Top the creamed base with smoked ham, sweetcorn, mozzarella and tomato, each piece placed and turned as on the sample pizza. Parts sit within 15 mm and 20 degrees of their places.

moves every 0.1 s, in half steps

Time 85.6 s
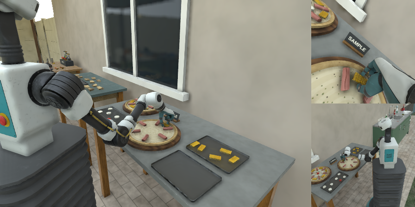C521 R518632515500600500577500563017t514524624i515567626m506544568r490541561l479540555e457607435

R503456495500498500500t501497500m500499503r500500502l500500502
R526448475500494500500i500503500m500499504l500499503
R551450450501488502500t501499500i500502500r500500502
R574464429503484503500t500499500m500500502r500500502l500500502
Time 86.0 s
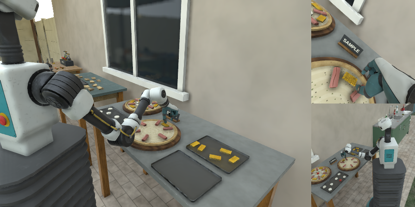C521 R525623509499600501574500567022t515521624i515573626m506543572r490541563l479539558e463605432

R582478420503482503500m500501502l500500502
R581490416503482503500r500500502
R579494414503482503500
R576496413503480503500m500500501r500499501
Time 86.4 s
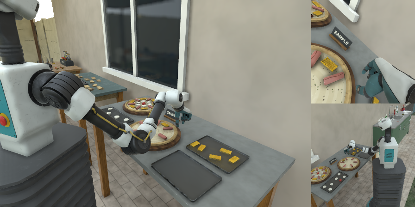C521 R541622492497600503565500576023t515521624i515573626m506544574r490541565l478539560e482601413

R572496412503480505500
R570494409503482505500
R568494409503482505500
R564496410503482503500
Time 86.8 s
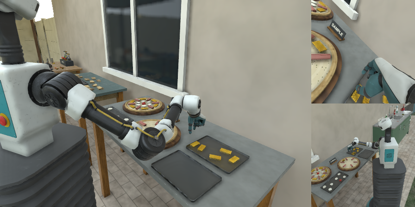C521 R555621475494600504554500584023t515520624i515573626m506543574r490540566l478539560e496588391

R560496411503484503500
R555498412503484505500
R553502412501484504500
R551508413501484504500
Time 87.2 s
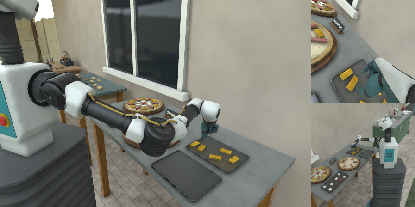C521 R565622459491600504546500589023t515520624i515573626m506543574r490540566l478539560e503572378

R546514418501486504500
R537518430501488502500
R528518441501490502500
R519518455501492502500
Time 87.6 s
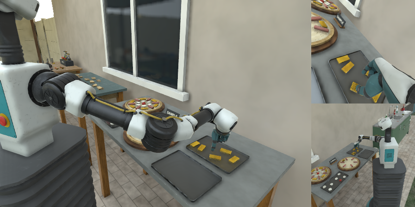C521 R575626443489599505537500593023t515520624i515573626m506543574r490540566l478539560e504567377

R512514466500494502500
R505508481500496500500
R501502488
hold
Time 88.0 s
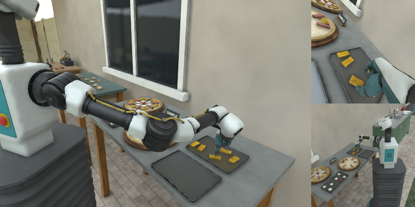C521 R576628440488599505535499594023t515520624i515573626m506543574r490540566l478539560e504568379

hold
hold
R496520499
R496540501t500505500i500493500
R494548501
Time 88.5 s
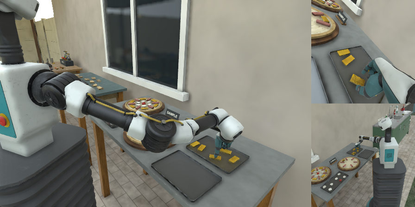C521 R576631439488599505535500594023t515521624i515573626m506543574r490540566l478539560e504571381

R496532501t500505500i500493500
R496516499t500505500i500493500
Rt500504500i500493500
Rt500501500i500496499
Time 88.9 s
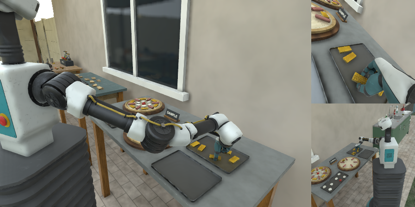C521 R576637440488599505535499594013t515526625i515564627m506543574r490540566l478539560e503574384

Rt500504499i501493498m500500499r500500499l501500499
Ri501494498m500500497r500500498l501500497
R494490499r500500497
R494476499m500500497l500500497
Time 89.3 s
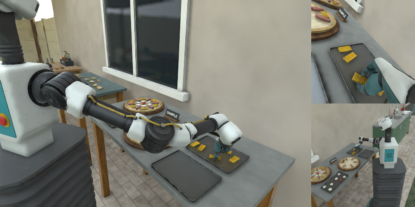C521 R576637440488599505535500594012t515526625i515563626m506544572r491540564l479539557e503574384

R491454504500498500500
R482430514500494500500i500496499m500500497r499501498l500501498
R461426534500488500500
R438438555500480500500
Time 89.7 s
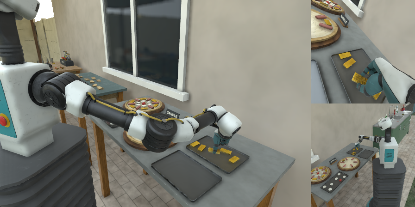C521 R574627443488599504531500595013t515526625i515563626m507544569r490541561l479540555e504568378

R419460574500474500500
R413476583500474500500
R412488586500476500500
R412494586500476502500
